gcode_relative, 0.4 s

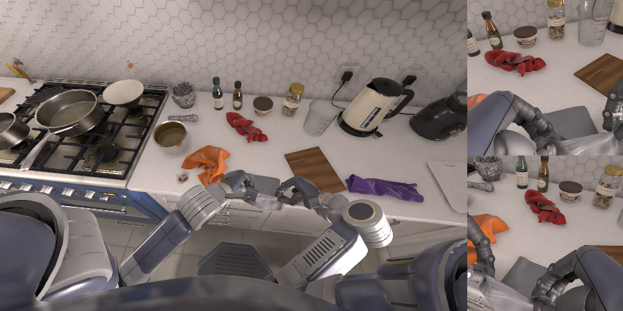R 302 -121 561, -5 50 -86, 100 2 -5, 0, tips 16 43 122, 24 54 125, 6 54 124, -10 43 56, -22 42 51. L 308 -24 561, -2 -50 -87, -100 -3 4, 0, tips 16 -44 122, 23 -56 125, 7 -55 124, -11 -43 56, -22 -42 51. Base. Head 6 57. Camera 100 8 1095, 54 5 -84, 10 -100 0

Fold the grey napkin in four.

T1 G91 G1 X51.4 Y-4.2 Z-24.7 A0.0 B9.7 C-1.8 S0.0
T2 G91 G1 X50.8 Y-2.8 Z-25.0 A-0.3 B9.6 C-2.1 S0.0
